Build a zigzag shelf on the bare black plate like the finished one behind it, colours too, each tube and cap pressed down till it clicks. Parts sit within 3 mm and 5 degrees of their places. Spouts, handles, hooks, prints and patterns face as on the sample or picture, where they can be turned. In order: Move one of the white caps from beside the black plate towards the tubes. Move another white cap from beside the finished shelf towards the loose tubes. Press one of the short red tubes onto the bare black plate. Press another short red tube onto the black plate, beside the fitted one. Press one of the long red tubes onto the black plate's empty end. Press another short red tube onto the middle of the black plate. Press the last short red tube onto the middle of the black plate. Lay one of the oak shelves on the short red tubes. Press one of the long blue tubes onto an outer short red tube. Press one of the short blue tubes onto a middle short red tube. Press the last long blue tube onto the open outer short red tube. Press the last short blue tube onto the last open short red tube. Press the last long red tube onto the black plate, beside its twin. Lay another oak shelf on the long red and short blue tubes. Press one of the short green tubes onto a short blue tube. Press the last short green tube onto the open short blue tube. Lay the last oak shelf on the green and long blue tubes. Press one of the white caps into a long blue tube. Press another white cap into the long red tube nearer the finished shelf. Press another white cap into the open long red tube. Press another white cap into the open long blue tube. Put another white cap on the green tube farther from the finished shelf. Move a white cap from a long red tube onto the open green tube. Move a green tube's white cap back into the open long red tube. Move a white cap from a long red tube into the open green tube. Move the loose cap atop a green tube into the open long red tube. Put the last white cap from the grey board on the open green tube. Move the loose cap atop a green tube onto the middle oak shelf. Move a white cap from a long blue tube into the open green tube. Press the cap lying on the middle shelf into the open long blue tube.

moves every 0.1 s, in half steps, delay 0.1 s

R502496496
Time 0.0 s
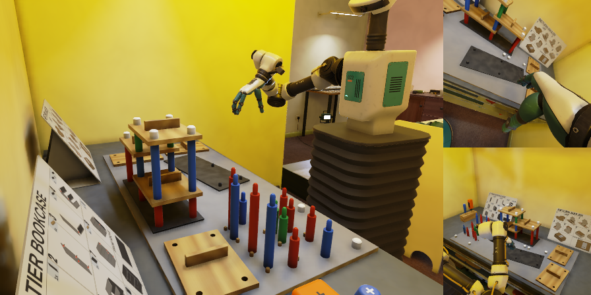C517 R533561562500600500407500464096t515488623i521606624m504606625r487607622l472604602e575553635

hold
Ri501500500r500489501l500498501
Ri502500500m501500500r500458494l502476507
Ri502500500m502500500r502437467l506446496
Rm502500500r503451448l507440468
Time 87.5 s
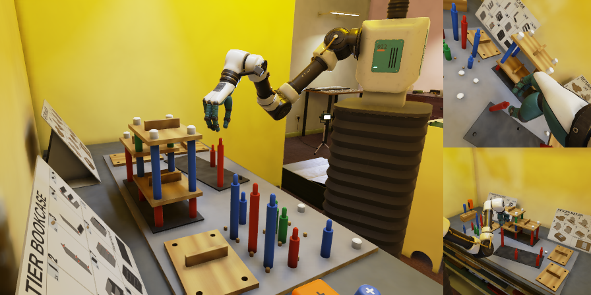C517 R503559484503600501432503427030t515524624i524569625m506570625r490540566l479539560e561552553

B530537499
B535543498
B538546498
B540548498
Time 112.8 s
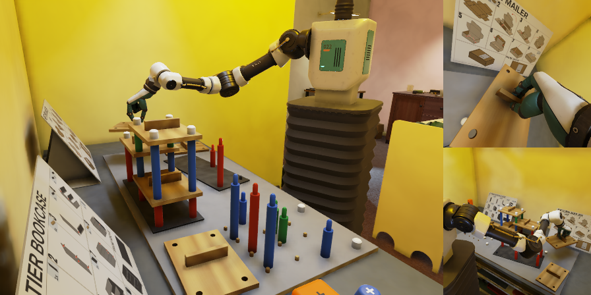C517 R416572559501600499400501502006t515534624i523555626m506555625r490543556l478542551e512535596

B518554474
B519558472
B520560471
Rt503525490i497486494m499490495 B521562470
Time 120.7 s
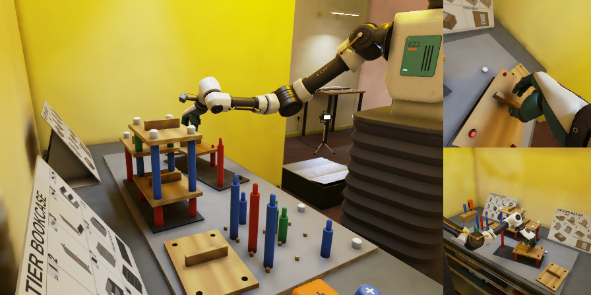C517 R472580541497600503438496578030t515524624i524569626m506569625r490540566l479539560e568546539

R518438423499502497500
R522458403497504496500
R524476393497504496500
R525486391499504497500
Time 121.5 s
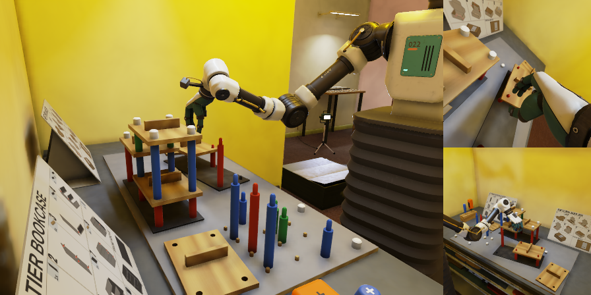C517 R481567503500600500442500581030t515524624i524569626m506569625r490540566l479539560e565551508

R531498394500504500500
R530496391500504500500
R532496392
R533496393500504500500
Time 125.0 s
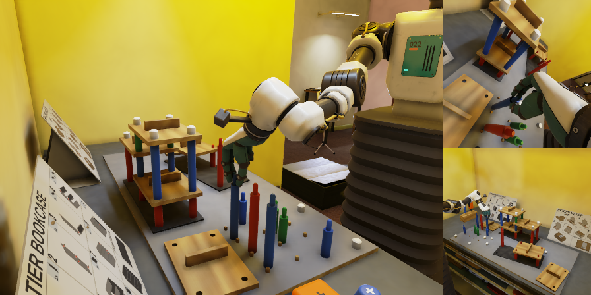C517 R512574412500600500452500588014t515532624i524560625m506562625r489540566l479540560e582524445

Ri500495500m500496500
Rt500504500i500495500m500496500
Rt500504500i500495500m500496500
R504498500t500501500i500498499m501500500
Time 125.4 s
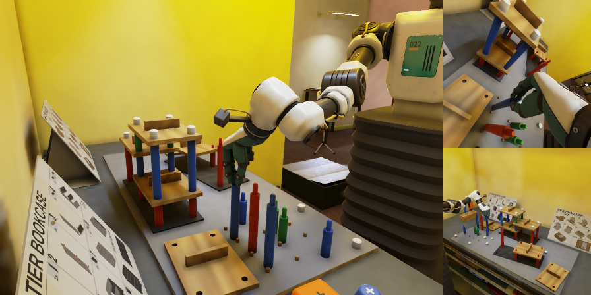C517 R512574412500600500452500588005t515535624i524554626m506557625r490540566l478539560e582524445

Rt500507498i499496498m500498499r500500499l501501499
Rt501513495i498494497m500495497r500500497l501500497
Rt502517493i498493497m499492496l501500497
Ri498493497r500500497l501500497
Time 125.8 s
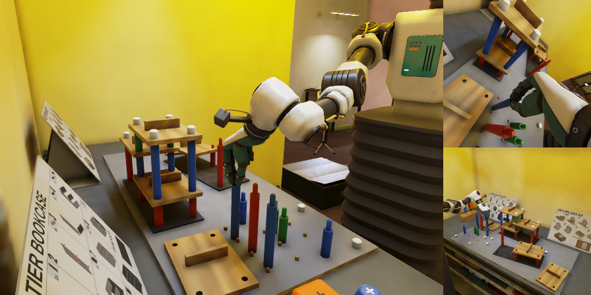C517 R512574412500600500452500588002t515537624i524552625m506556625r491540565l479539558e582524445

R503494499t501515495m499491496r499500497l501500497
R504486500i498493498
R504474502r500500497l500500498
R502458505
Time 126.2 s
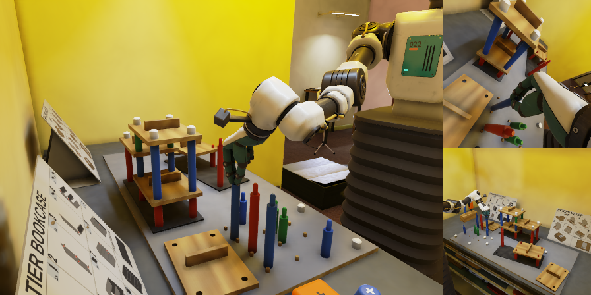C517 R512574412500600500452500588000t516539624i524551625m505556625r490540561l480539555e582524445

R495446513501498503500r500501497l500501498
R482442538501494503500
R470450566501492503500
R463464587502490505500m500490495r500501498l500501499
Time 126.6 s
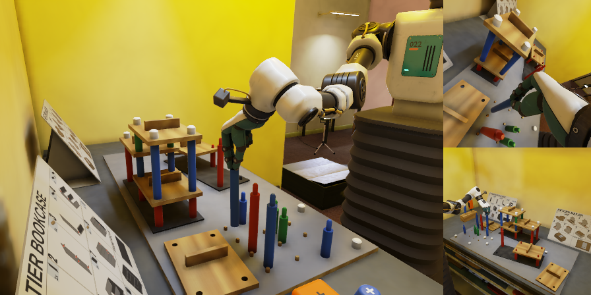C517 R510564416499600500450499587000t516539624i524550625m505556625r490541558l479540552e582527447

R461474597502490505500
R460482599502490501500
R456484597502490501500i498495497r499501499l500501499
R454486596501490498500
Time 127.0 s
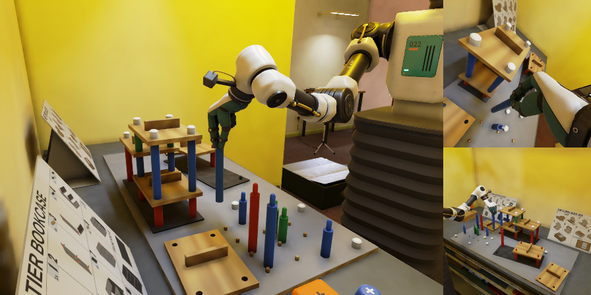C517 R501558435497600500444498583000t516539624i524550625m505556625r490542556l479541551e579538456

R453484595501490498500
R453484595501490498500
R452484597501490498500
R453484595501490498500
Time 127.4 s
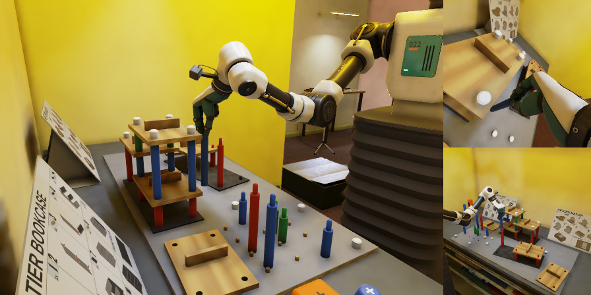C517 R490556456498600501438499578000t516539624i523550625m505556625r490542556l478542551e571542469

R453484595501490498500
R452484597501492498500
R454484596500492500500
R454482596500490500500
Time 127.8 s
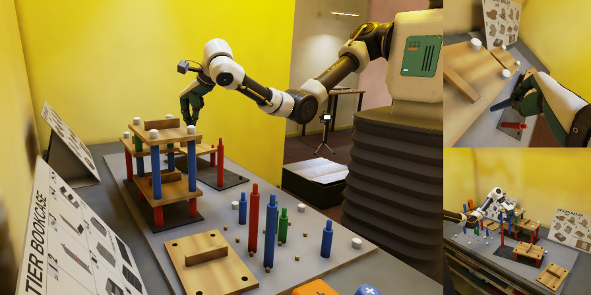C517 R479554477501600501432500574000t516539624i523550625m505556625r490542556l478542551e562542484

R456482597500488500500t500514495i499495498r500501500
R455482598500490500500
R458484598501490498500
R460482599500490500500
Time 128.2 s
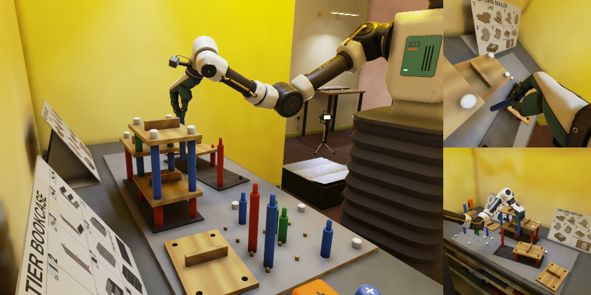C517 R468551497501600501427500568000t515539624i523550625m505556625r490543556l478542551e556538500

R461484599500488500500
R463484600500488500500
R465484601499490502500
R468486603501490503500
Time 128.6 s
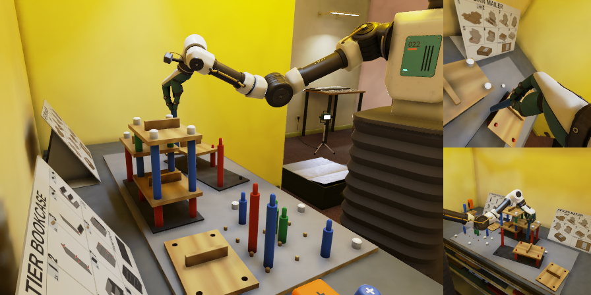C517 R459549519503600501421502562000t516539624i524550625m505556625r490543556l478542551e551531514

R471490602501488503500
R479492593499488502500
R484492578499490502500
R491494556501494503500
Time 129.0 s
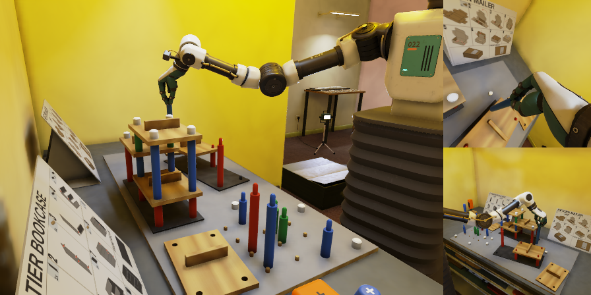C517 R451547540502600500416501555000t516539624i524550625m505556625r490543556l478542551e549523524

R496494534t499513495m500489494
R502496513501498503500
R505494503
hold
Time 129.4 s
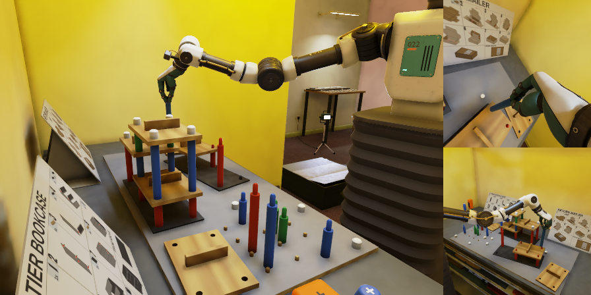C517 R449547549501600500415500552000t515539624i524550625m506556625r490543556l478542551e548520527

Rt498508497i500498500m500491496
hold
Rt498509497
Ri499499499
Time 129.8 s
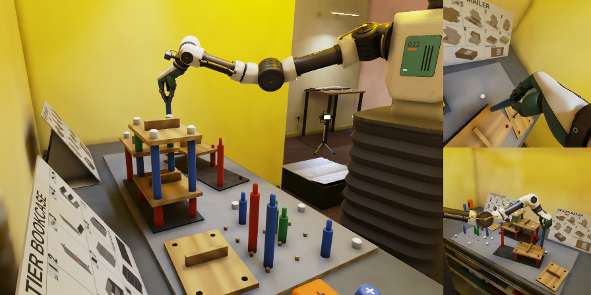C517 R449547549500600501415500552000t515538624i524550625m506556625r490543556l478542551e548520528

hold
hold
hold
hold
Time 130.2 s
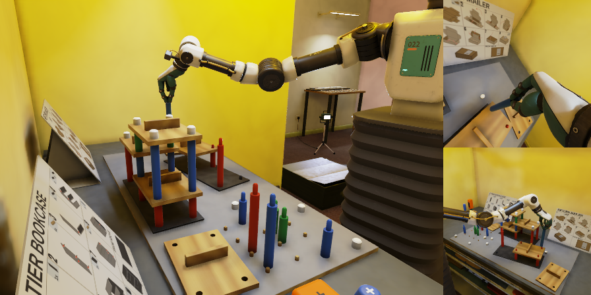C517 R449547549500600501415500552000t515538624i524550625m506556625r490543556l478542551e548520528

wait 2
R509498496505500503500
R512504495509500505500
R512510495507500504500
R507512499
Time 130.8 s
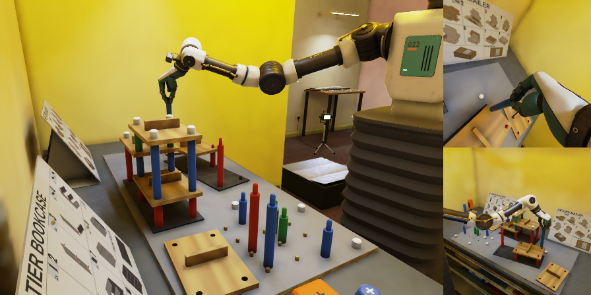C517 R450548548498600505415496552000t515538624i524550625m506556625r490543556l478542551e550523529

R504512500
R504512497t500510497i500499500m499490495
R504506497
hold
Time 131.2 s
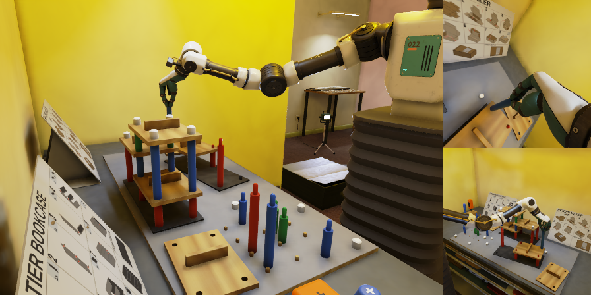C517 R450552548498600505415496552000t515538624i524551625m506556625r490543556l478542551e551525530

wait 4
R504494500
hold
hold
hold
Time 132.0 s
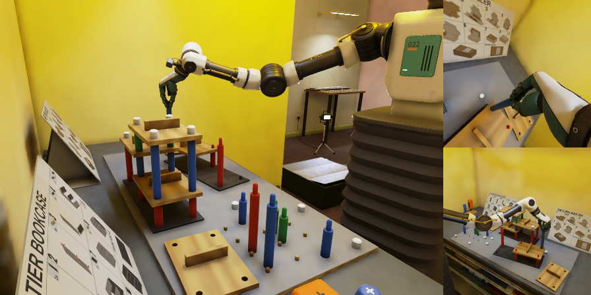C517 R450552548498600505415496552000t515538624i524551625m505556625r490543556l478542551e551525529

R506506501
R506518501
R504524500
R505534498t499511496m500490495
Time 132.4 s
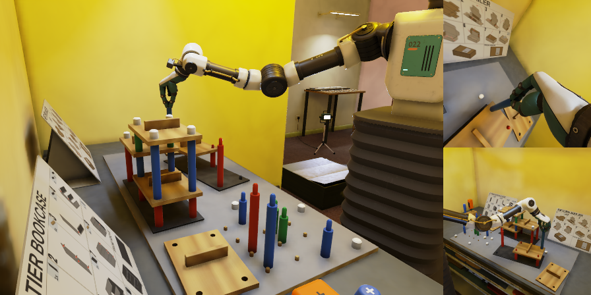C517 R450552549497600505415495552000t515538624i524550625m505556625r490543556l478542551e551526530

R505534498t499513495i499498499m500489494
R504532500500500496500t501515494i498493497m500493497
R503522499
R505510498
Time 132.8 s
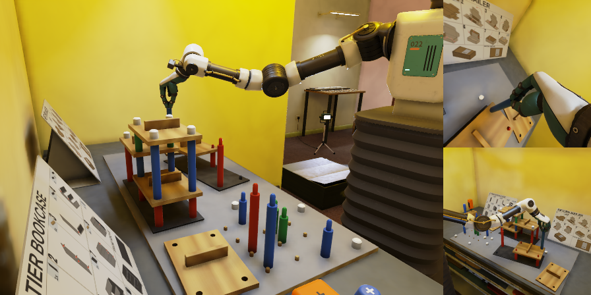C517 R450553549495600505415493552000t516538624i524550625m505556625r490543556l478542551e551526530

R505500498
R505490498
hold
R505490498i498496499m500492496
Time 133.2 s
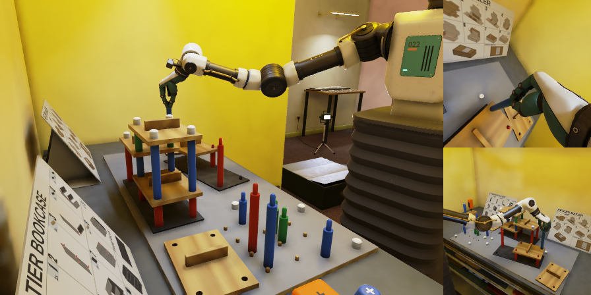C517 R450552549498600505415496552000t516539624i524548624m505556625r490543556l478542551e551526530

hold
hold
R505490498i498494498m500491496
R505488498
hold
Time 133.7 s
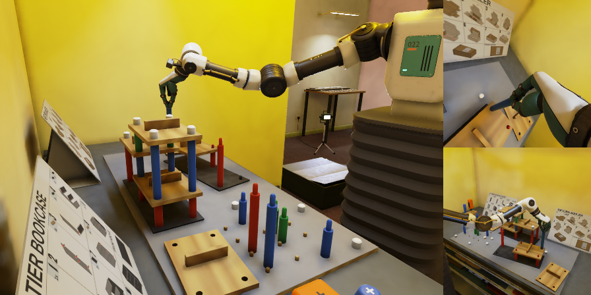C517 R450552548498600505415496552000t516539624i523548625m505556625r490543556l478542551e551526530

Rt502515495i499494497m500489495
hold
hold
R506494501t500508497i499497499m500495497
R506498501t499500500i499500501m500500499
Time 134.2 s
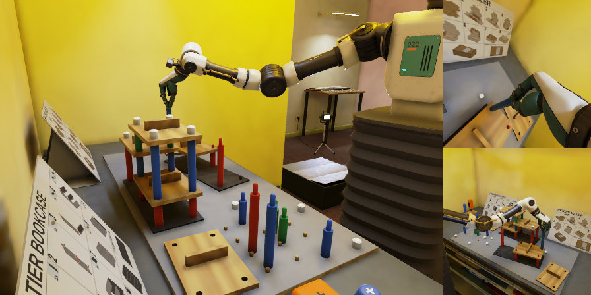C517 R450552548498600505415496552000t516539624i524547624m505556626r490543556l478542551e551526530

Rt500498500i500502501m500502500
R504496500t500496500i500505500m500504500
R504488500t500489500i500515500m500510500r500499502l500499501
R504476500t500488500i500525499m500514499r500500504l501497503
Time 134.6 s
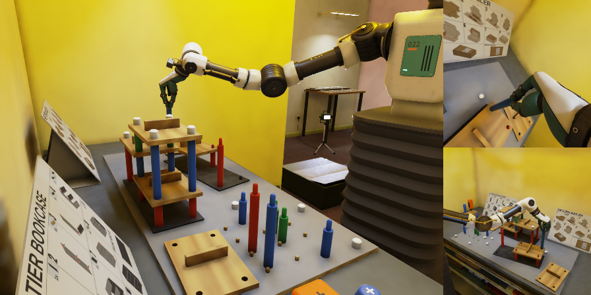C517 R450552548498600505415495552002t516536624i523549625m505559626r490543556l478542551e551526530

R505460498i501519499m501509499r500499504l501498505
R506452492500498500500i500510500m501502500r500497504
R514456473498492499500i500501501r500498504l500500502
R521468452497486496500i500498501r500499505l500501503
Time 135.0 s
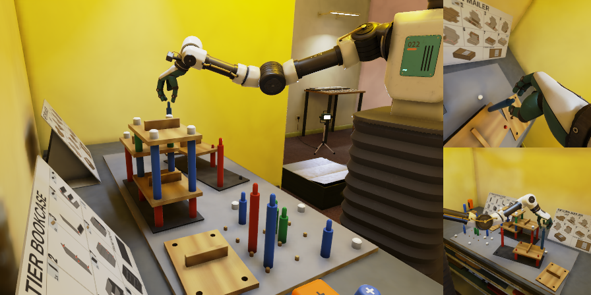C517 R450545548498600505414495551031t515525624i524571624m506571625r490541561l479539555e550523529

R530488430496478495500r500501503
R537506413496472495500r500500502l500500502
R542520407498468495500r500500501l500500501
R543524405497468496500
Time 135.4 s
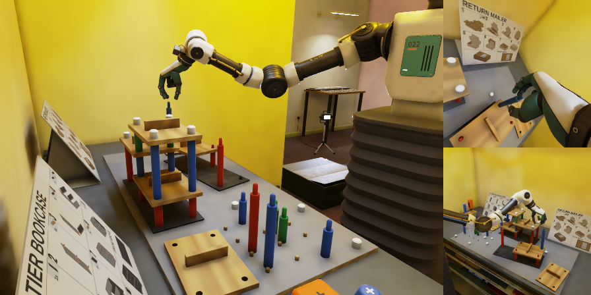C517 R455543534500600503408499538030t515524624i524569625m506569626r490541565l478540558e552528531

R546528404497470496500l501500501
R547532405499468497500
R551532407498468499500
R553532408498468499500l500499501
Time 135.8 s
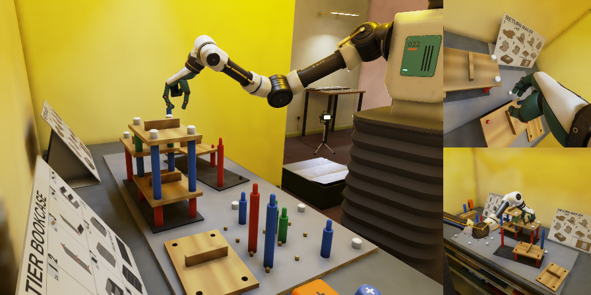C517 R465549514501600503401501516030t515524624i524569625m506569626r490540566l479540559e557537531

R554532411498468499500
R553534412498468499500
R554532413498468499500
R554532413498468499500
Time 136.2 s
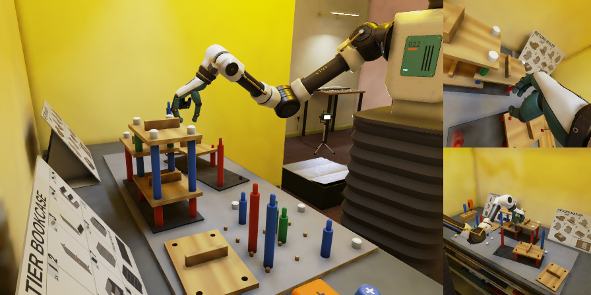C517 R476557495501600502400501492030t515524624i524569625m506569626r490540566l479539560e563546528

R557534413498468499500
R557534413498468499500
R557534413498468499500
R556532414497468501500
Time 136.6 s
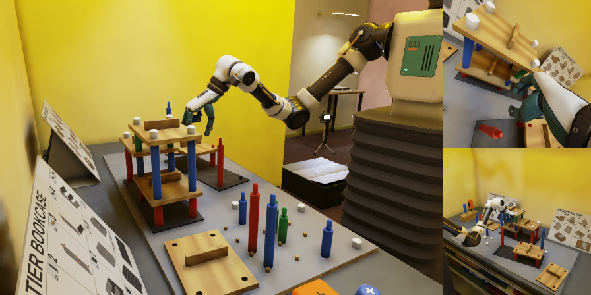C517 R487565477501600502405502469030t515524624i524569625m506569626r490540566l478539560e570555519

R558532415497468501500
R557534417498468499500
R559534413498466499500
R559532413500468500500
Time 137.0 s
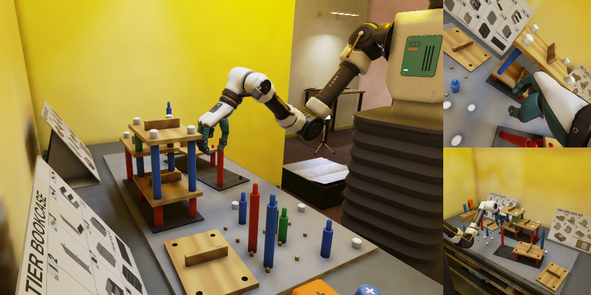C517 R499573459501600501415501447030t515524624i524569625m506569626r490540566l478539560e579562506

R560532416500468500500
R559532418498468499500
R554528427498472499500
R546524438500476500500
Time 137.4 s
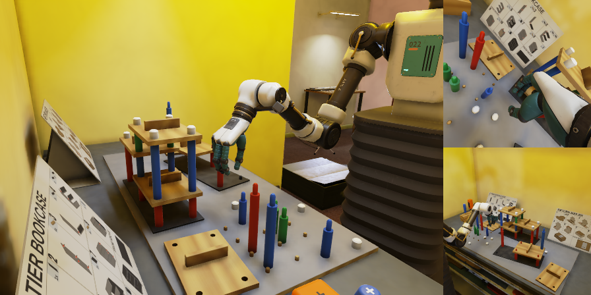C517 R511580441501600500430501428030t515524624i524569625m506569626r490540566l478539560e590566492

R532516456499482502500
R521508473499490502500
R513502489500496500500
hold
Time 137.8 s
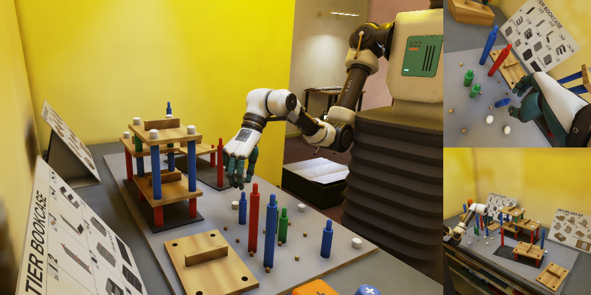C517 R518585431500600500440500420030t515524624i524569625m506569626r490540566l478539560e596567485

hold
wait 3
R501498498
hold
R500498500
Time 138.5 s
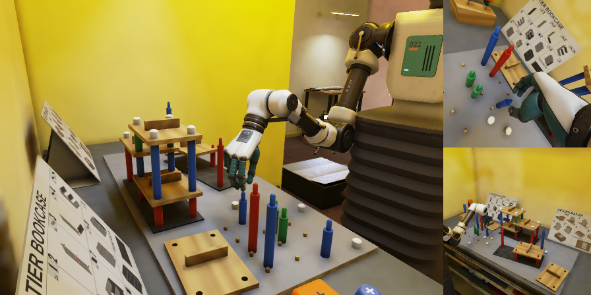C517 R519585430500600500441501419030t515524624i524569625m506569626r490540566l478539560e596567484

hold
hold
R503506499t500503500i500497500m500496499
R502518501499498502500t500504500i499498500m500497499l500500499
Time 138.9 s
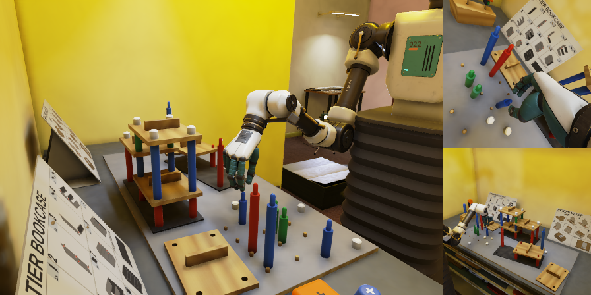C517 R518585430500600500441501419030t515524624i524569625m506569626r490540566l478539560e596566485

R502528501i500497500m500497500
R502532501t500503500i500498500m500498500
R503528499t499503500i500496500m500496500l501500500
R503518499t499503500i500495500m500495500
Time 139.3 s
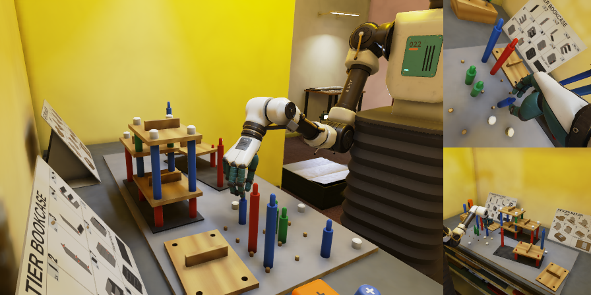C517 R518591431500600500441500419022t516528624i524566625m506566625r490540566l478539559e597568486

R503508499t500503500i500495500m500496500
Rt500503500i500495500m500495500
Rt500503500i500495500m500495500
Rt500503500i500495500m500495500
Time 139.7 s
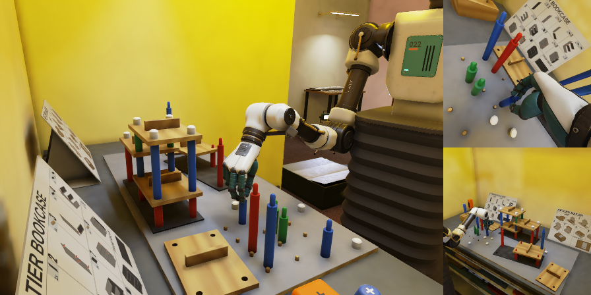C517 R518594430500600500441500419013t515532624i524560625m506560625r490540566l479539559e598568487

Rt500503500i500495500m500495500
Rt500504500i500495500m500495500
Rt500499500i500494500m500495500
R503498499t500506498i499497498m500498498
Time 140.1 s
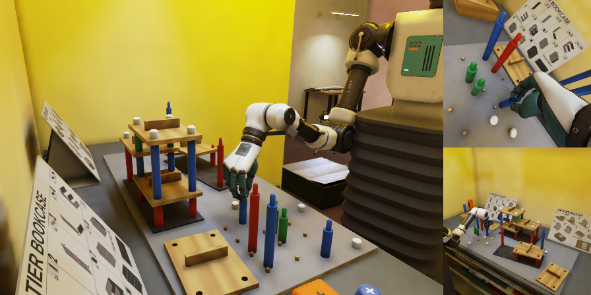C517 R518594431500600500441500419005t515534624i524555626m506554626r490540566l479539559e598568487

Rt501513496i498496497m500496497r500500497l500500498
Rt502519493i498495496m499495496
Rt502517494r500500497l501500497
Ri498491497m499493497r500500497
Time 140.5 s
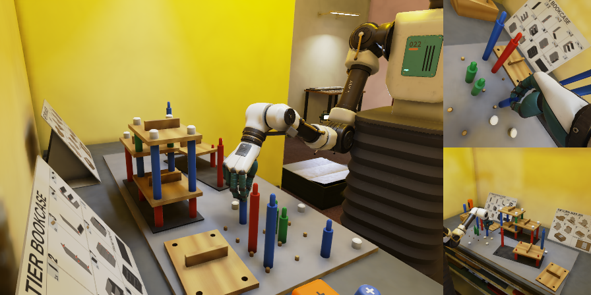C517 R518594430500600500441500419002t515537624i524554625m506554625r490540564l479539558e598568487

R503494499l501501497
R503486499r500500497
R503476499m500493496l500500498
R501460503r500501497l500500498
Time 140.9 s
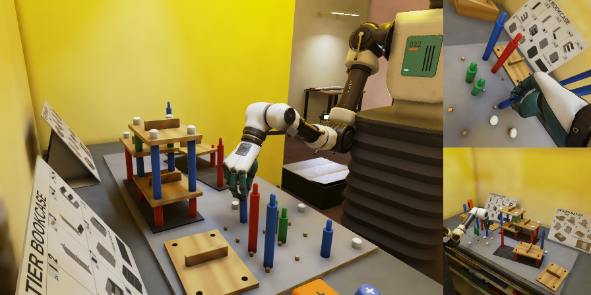C517 R518593430500600500441500419001t516538623i524554625m505553625r490540561l479540554e597568487

R497448510
R485440528500498500500
R473440547498494499500r500501498l500501499
R459450569500492500500
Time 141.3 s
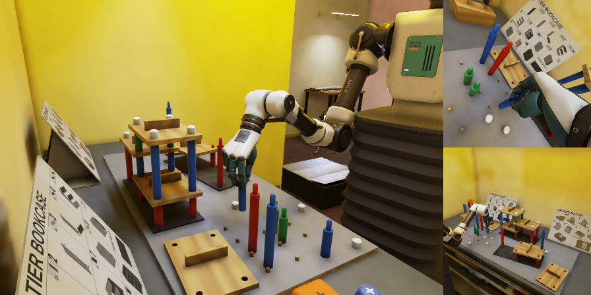C517 R517584433500600500442500419001t516538623i524554625m506553625r490541558l479540553e593567488

R452464583500490500500
R449474588500490500500m500493497r499501499l500501499
R450478591501490498500
R453480590501490498500
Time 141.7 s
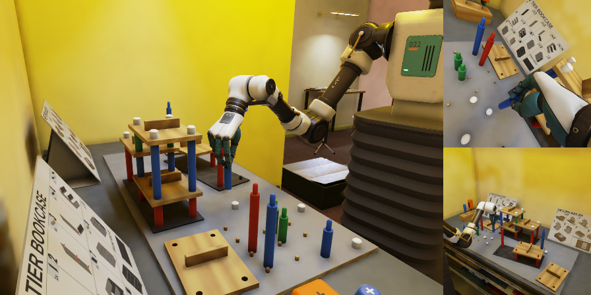C517 R506576450500600500447500415001t516538623i524554625m506553625r490542556l478541551e579562507

R453482590500490500500
R454482591500492500500
R455482594500492500500
R457482595500492500500
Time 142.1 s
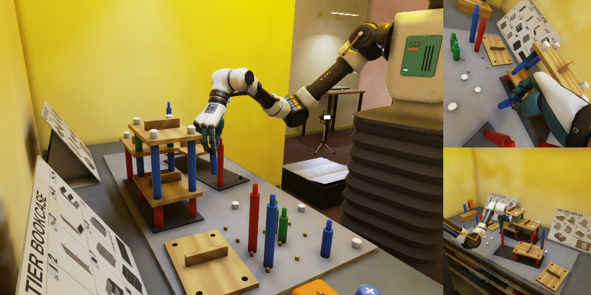C517 R495573469501600500454501411001t516538623i524554625m506553625r490542556l478541551e569552528

R458482593500492500500
R460482594500492500500
R462482593500492500500
R468482596500494500500
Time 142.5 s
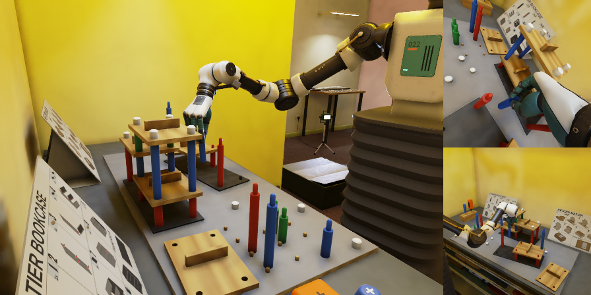C517 R486570490501600500459501409001t516538623i524554625m506553625r490542556l478541551e564539543

R470482595502496501500
R475484586501496503500
R481488571501496503500
R486490552501498503500
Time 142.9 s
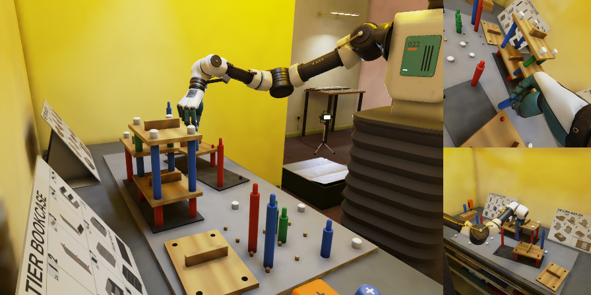C517 R478567510500600500463500407001t516538623i524554625m506553625r490542556l478541551e562529551

R495494531
R500496513
hold
R504496497500498500500
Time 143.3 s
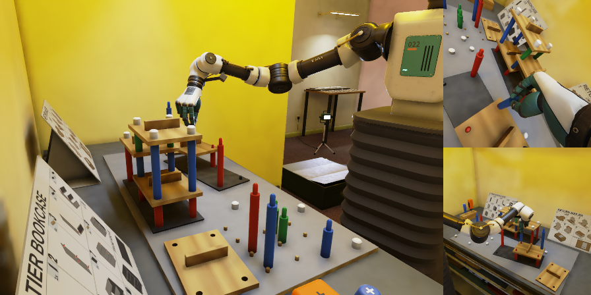C517 R476566518499600500464500407001t516538623i524554625m506553625r490542556l478541551e561525552

hold
hold
hold
R506498501495500504500
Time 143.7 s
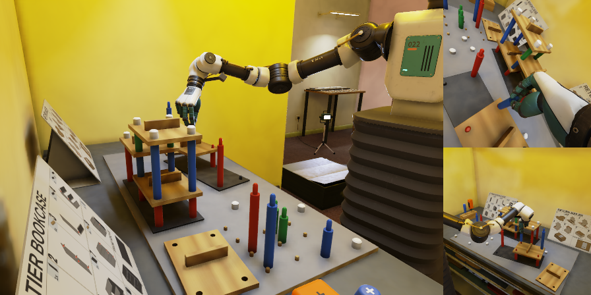C517 R476566517499600500465500406001t516538623i524554625m506553625r490542556l478541551e561526552

R507500504492500507500
R508502506490500506500
R507502504490500506500
R506506501
